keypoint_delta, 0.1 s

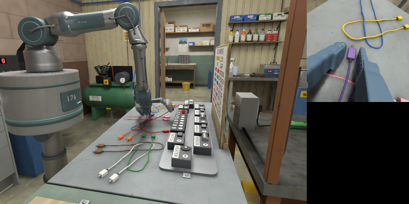R -38 358 1113, 7 60 80, 100 -10 -1, 25. Base. Camera 1237, 0 25 97, 100 2 0

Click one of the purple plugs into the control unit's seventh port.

R501503501524498499475503499 B500500500
